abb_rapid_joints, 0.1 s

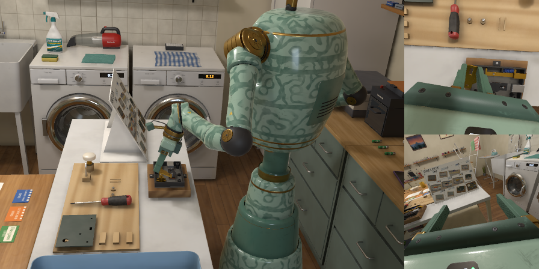R joints -34 22 7 116 -78 37 -103, 332 -237 196, 80 58 -14, 58 -81 -1, 110. L joints -37 35 9 131 44 -101 87, 217 424 115, 19 31 -93, 64 -76 -12, 23. Torso joints 487. Base. Camera -822 1443 910, 58 -70 -41, -75 -66 6
T_ROB_R: MoveAbsJ [-34.5,22.0,7.5,116.3,-77.8,37.1,-103.1], vmax, fine, tool0;
T_ROB_R: g_MoveTo 110.0;
T_ROB_L: MoveAbsJ [-37.1,34.8,9.4,130.8,43.7,-101.4,86.9], vmax, fine, tool0;
T_ROB_L: g_MoveTo 23.5;
Set_torso [487.3];
Set_base [0.0,0.0,0.0];

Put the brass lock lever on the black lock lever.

T_ROB_L: MoveAbsJ [-33.8,39.2,1.4,131.7,43.7,-104.6,79.1], vmax, fine, tool0;
T_ROB_L: g_MoveTo 17.7;
Set_base [0.1,-0.1,0.0];
